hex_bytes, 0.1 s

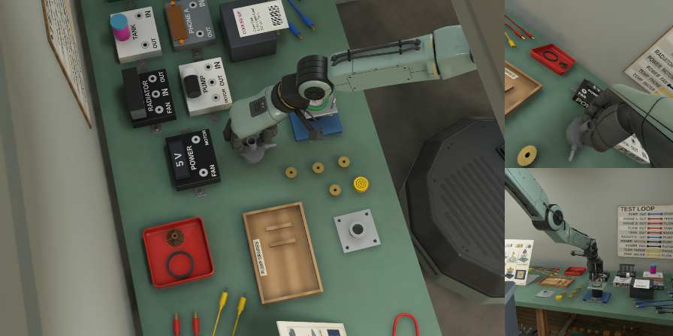R 13 1537 636, 0 100 0, -99 0 -16, 16, tips 20 39 149, 31 74 150, 8 73 150, -13 49 80. Base. Camera 1591, 1 94 35, 100 -1 0

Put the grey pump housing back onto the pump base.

800800800800800800FD9800800800800800800801838805800800800800800800
